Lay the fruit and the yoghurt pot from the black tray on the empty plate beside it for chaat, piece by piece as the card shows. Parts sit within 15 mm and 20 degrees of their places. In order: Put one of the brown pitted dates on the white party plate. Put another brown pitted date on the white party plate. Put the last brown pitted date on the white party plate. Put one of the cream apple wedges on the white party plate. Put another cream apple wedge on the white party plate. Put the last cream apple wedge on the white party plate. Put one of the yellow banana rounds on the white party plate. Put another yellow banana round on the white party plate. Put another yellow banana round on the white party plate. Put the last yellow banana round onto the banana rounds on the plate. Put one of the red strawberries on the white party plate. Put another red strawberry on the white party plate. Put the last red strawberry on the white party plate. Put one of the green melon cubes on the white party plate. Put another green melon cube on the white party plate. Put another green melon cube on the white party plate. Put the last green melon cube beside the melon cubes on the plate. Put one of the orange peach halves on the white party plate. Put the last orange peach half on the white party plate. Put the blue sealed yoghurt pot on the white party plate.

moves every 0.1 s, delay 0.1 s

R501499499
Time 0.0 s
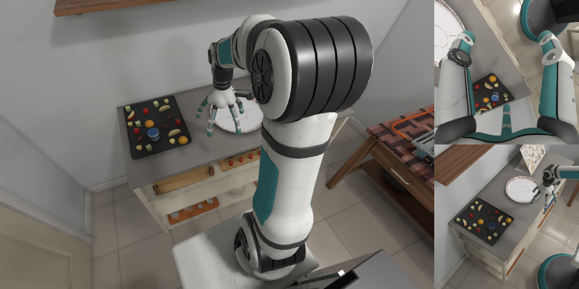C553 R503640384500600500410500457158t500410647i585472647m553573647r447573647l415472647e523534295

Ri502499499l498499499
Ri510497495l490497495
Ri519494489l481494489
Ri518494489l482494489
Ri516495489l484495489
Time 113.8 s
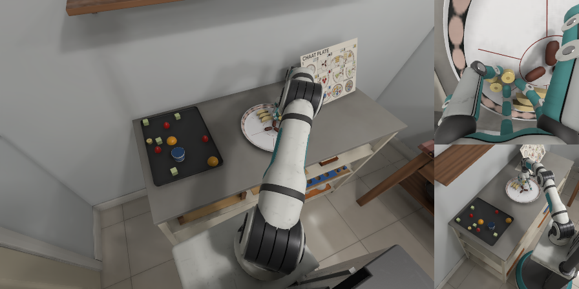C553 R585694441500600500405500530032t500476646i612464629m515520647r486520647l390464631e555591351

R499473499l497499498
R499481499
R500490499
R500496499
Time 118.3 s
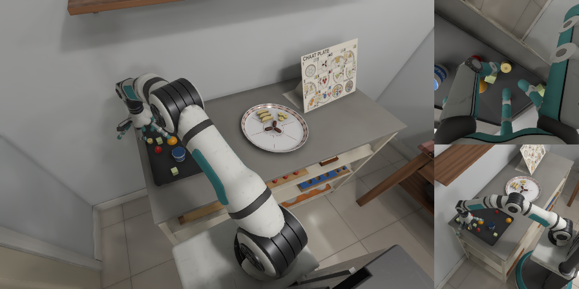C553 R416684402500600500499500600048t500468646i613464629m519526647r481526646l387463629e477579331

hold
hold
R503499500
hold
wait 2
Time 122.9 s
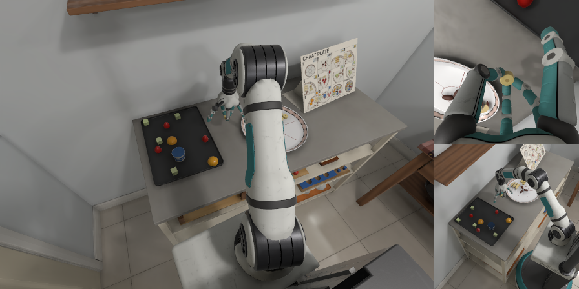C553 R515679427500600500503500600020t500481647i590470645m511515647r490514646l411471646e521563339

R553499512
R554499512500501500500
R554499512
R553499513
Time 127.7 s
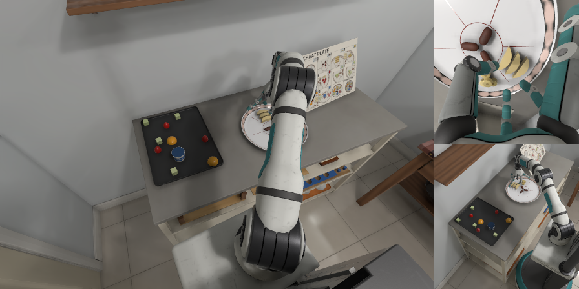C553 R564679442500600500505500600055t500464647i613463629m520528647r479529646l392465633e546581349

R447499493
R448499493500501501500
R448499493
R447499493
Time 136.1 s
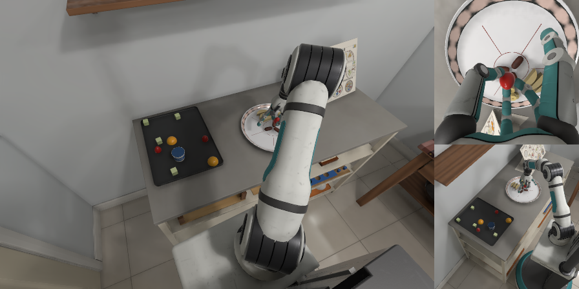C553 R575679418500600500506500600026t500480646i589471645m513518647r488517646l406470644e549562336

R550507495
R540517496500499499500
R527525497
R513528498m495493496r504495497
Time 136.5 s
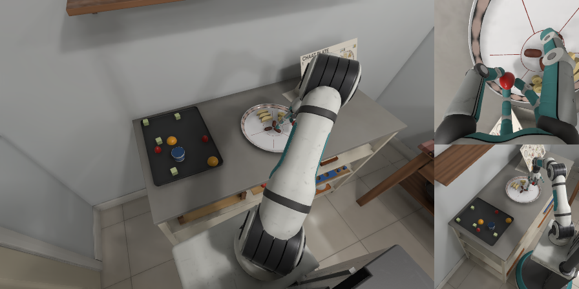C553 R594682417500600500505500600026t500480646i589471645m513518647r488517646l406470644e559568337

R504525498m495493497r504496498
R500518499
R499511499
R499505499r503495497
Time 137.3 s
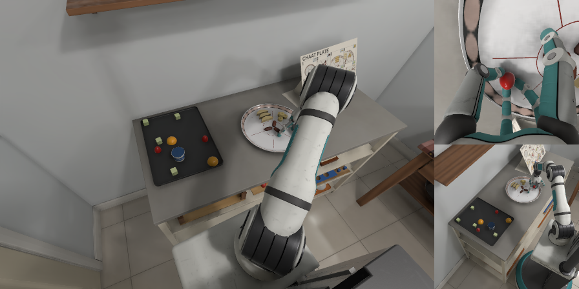C553 R599696416500600500505500600026t500480646i589471645m513518647r488517646l406470644e562576341

hold
R499499498
R498499498
hold
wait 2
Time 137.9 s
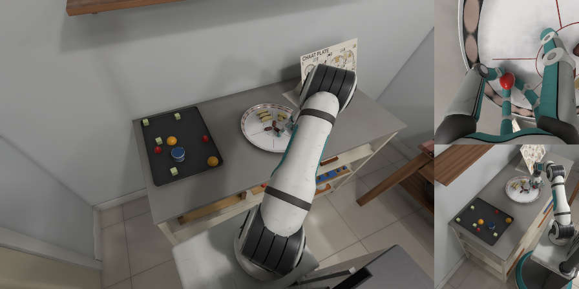C553 R599696416500600500505500600026t500480646i589471645m513518647r488517646l406470644e562575341

R499499499t500504498m497496498r502498499
R499500499t500501500m500499500r500499500
Rt500499500m500501500r500501500
Rm501501500r500501500
Rt500499499r500501499
Rm501501500r499501500
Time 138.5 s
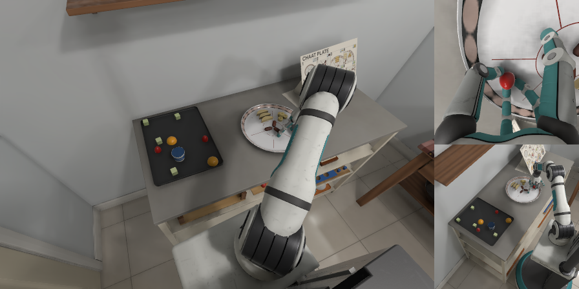C553 R599696416500600500505500600029t500478647i589471645m513519647r487519646l406470644e562575341

Rt500496500m503504500r497504500
Rt500492500i512496493m505506499r496506500l491497494
Rt500493500i517494489m504505499r496505500l486496490
R500497499t500499500i518494488m501500500r499501501l486496490
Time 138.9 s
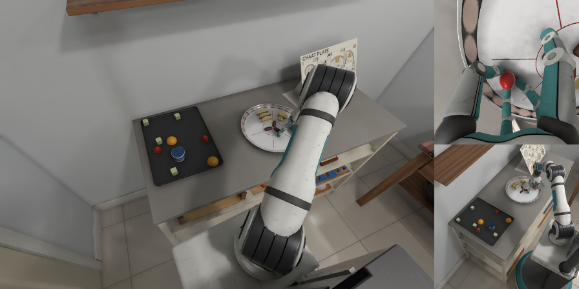C553 R599696416500600500505500600037t500474647i591470644m516522647r485522646l405469643e562576341

R500491499t500498500i513496490m501501500r498502500l490497492
R500483498t500495500i508498494m502504500r497504500l493497494
R499475498t500493500i505499496m503505500r496505500
R495469498500502501500l497499497
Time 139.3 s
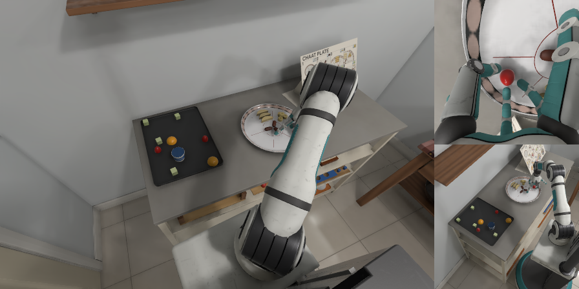C553 R599693416500600500505500600045t500470646i610464632m518525647r482525646l390465632e561573340

R484469497500507501500
R470474494500511500500i501499499
R457483492500514500500l497499497
R449492491500516500500l497499497
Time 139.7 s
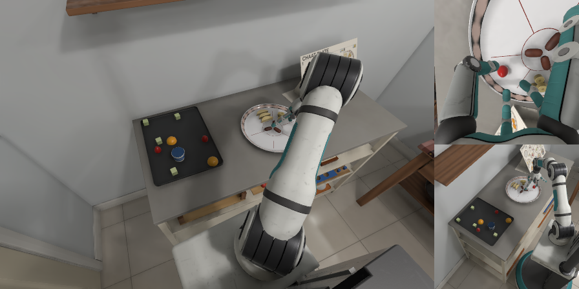C553 R594682415500600500512500599055t500465646i612464630m520528647r479529647l390464631e556565335

R446498490500517500500l496499496
R446499490500517500500l497499497
R447499490500518501500
R448499490500518501500
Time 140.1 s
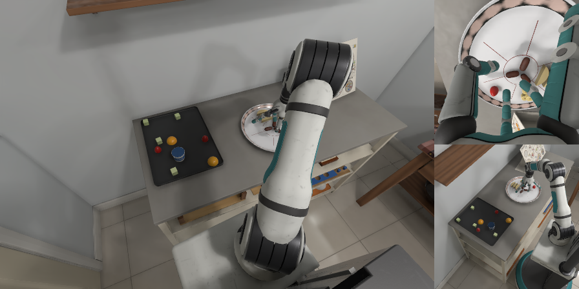C553 R569679411501600501539499592055t500465646i613463629m521529647r479529647l389464631e545556331

R449499491500518501500
R449498491499519501500
R450499491500519500500
R452499491500518500500
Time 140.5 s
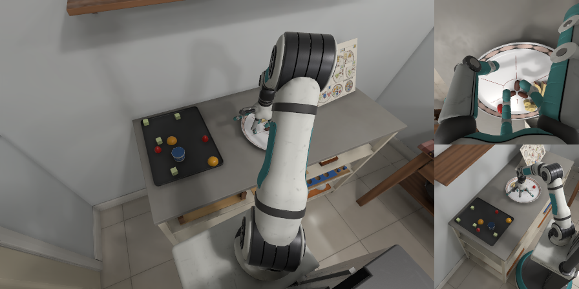C553 R546679407500600500564500577055t500465646i613463629m521529647r479529647l388464630e535552329

R452499491500518501500
R452499491500519501500
R453499491500519501500
R453499491500518501500
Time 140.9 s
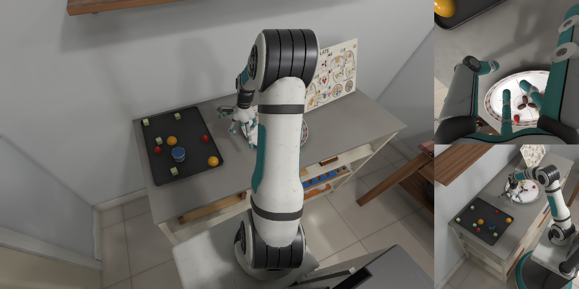C553 R524679404501600500583500555055t500465646i613463629m521529647r479529647l388464630e526550326

R453499492500518501500
R453499492500519500500
R453499491500519500500
R453499491500518501500
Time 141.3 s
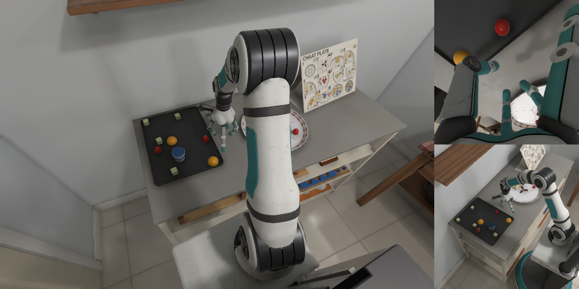C553 R505679401500600500594500533055t500465646i613463629m521529647r479529647l388464630e518549325

R452499492500518501500
R451499492500519501500
R451499491500519501500
R450499491500518501500
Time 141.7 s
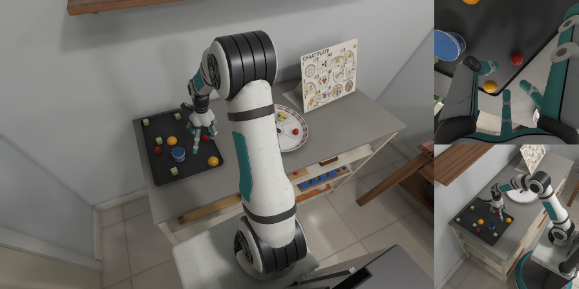C553 R481679397500600500600500501055t500465646i613463629m521529647r479529647l388464630e509550324

R449499491500518501500
R448499490500518500500
R448499491500518500500
R450500491500517501500
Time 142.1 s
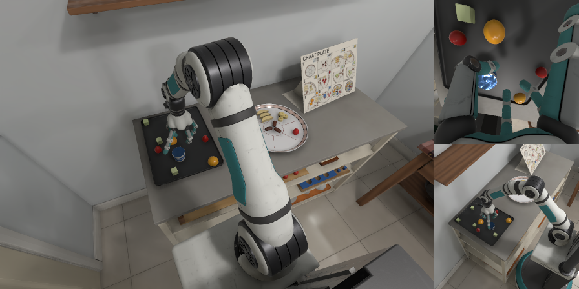C553 R457678393501600500596499473055t500465646i613463629m521529647r479529647l388464630e498554323

R453500491500515501500
R458501492500513501500
R467504494500510501500
R477508496500508501500
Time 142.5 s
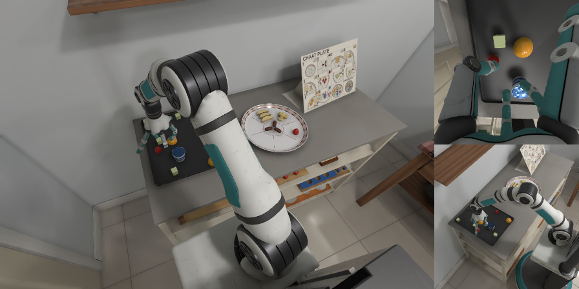C553 R436679389501600500587499451055t500465646i613463629m521529647r479529647l388464630e489559323

R487509498500505501500
R495508499501503500500
hold
R502500499500500501500
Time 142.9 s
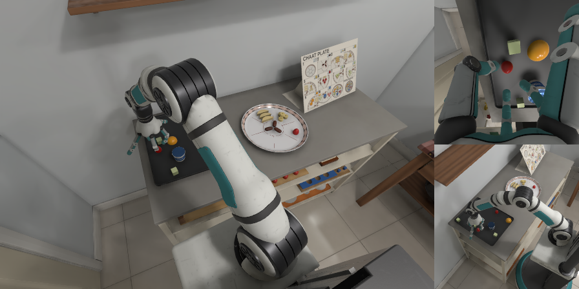C553 R429683388501600500582500443055t500465646i613463629m521529647r479529647l388464630e484563324

R502499499
hold
hold
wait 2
R503499500
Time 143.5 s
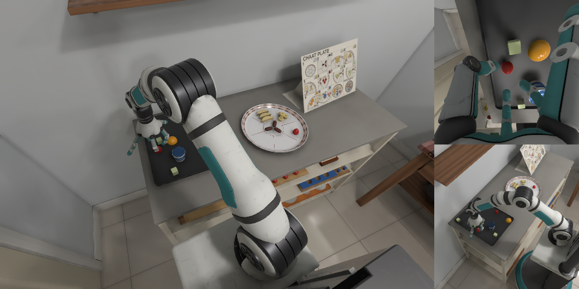C553 R429683388500600500582500443055t500465646i613463629m521529647r479529647l388464630e484563324

hold
hold
hold
R502506500t500502500m498498500r501498500l499500499
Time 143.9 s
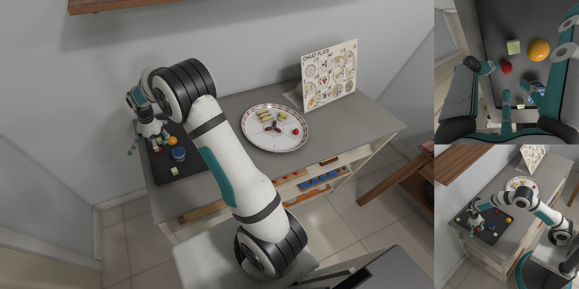C553 R429684388500600500582500443055t500465646i613463629m521529647r479529647l388464630e484563324

R502514500t500505500m497495500r503496500
R502521500
R501524500t500505500m497495500r503496500
R502520499t500505500m497495500r503496500l498499498
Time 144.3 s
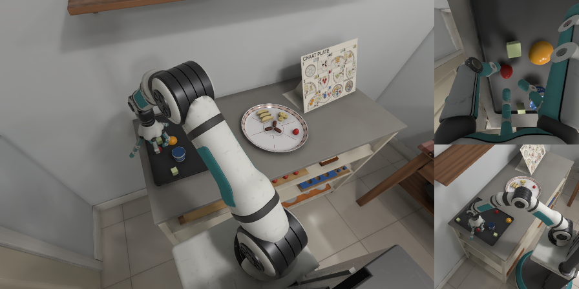C553 R429689388500600500582500443047t500469646i613463629m518525647r481526647l389464631e483566326

R502512499t500505500m497496500r503496500
R501504499t500505500m496495500r503496500
R501500500t500505500m496495500r503496500
Rt500505500m496495500r503496500
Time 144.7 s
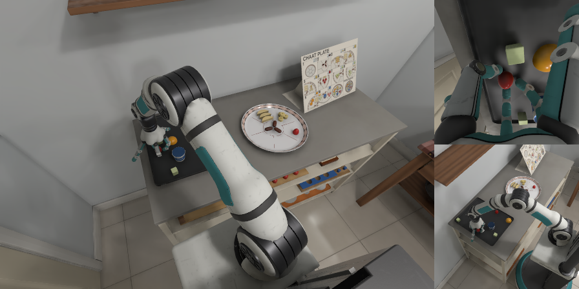C553 R430696388500600500582500443035t500475646i613463629m515520647r484522647l388464630e482569327

Rt500505500m496495500r503496500
Rt500499500m499499499r502498500
Rt500504498i499501501m497496497r503497498
Rt500508495i497501503m495493495r505494496l503501502
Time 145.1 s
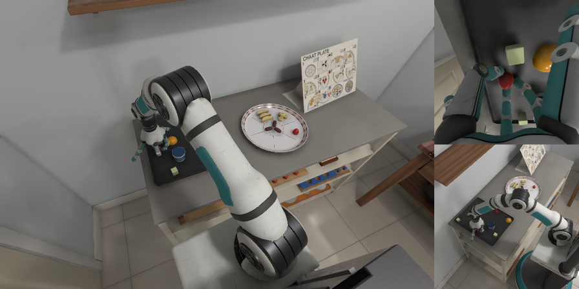C553 R429696388500600500582500443028t500478647i613463629m512517648r486519647l388464630e482569328

Rt500512494i494502505m494492495r506492495l506502505
Ri494502505l508503507
Ri494502505l506502504
R501498499i494502505m494492496l503501502
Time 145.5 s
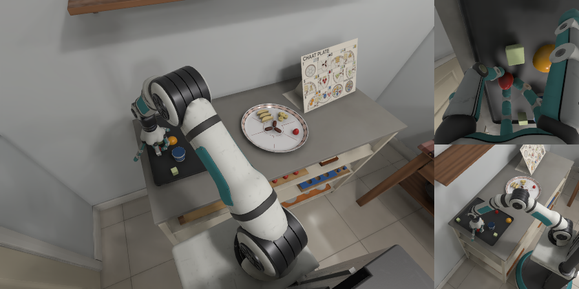C553 R430696388500600500582500443025t500479646i609465633m512516646r487518646l394466636e482569328

R501493499i494502505l502501501
R501486499i494502504l506502504
R501476500
R504469500
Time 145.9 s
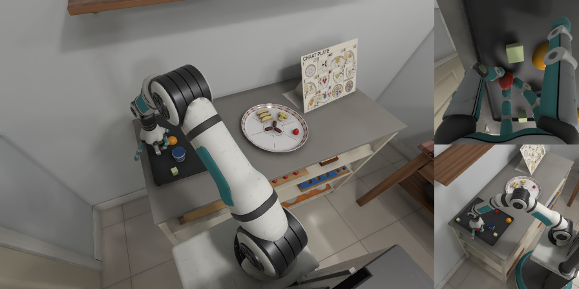C553 R429693388500600500582500443025t500480646i601467639m511516647r487517646l400468640e482568327

R514468502i496501502l503501502
R527472505i495502503
R540482508i494502503
R549492510
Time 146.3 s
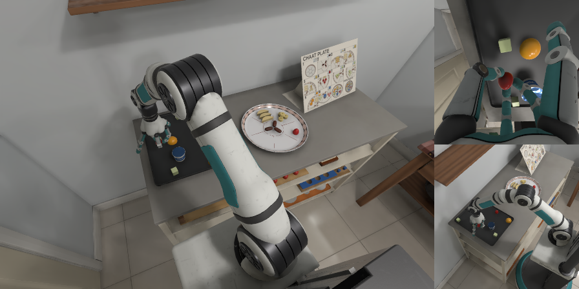C553 R435680390500600500582501443025t500480646i596469642m511515647r487517646l405469643e488560323

R552497511500501499500i496501502
R553499511i496501502
R553499511
R552499510500501500500
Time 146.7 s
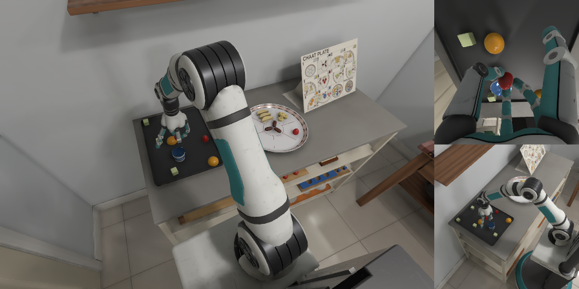C553 R457678394500600500582500442025t500480646i591470644m511515647r487517646l406470643e499554324

R552499510
R553499511
R553499511
R552499510
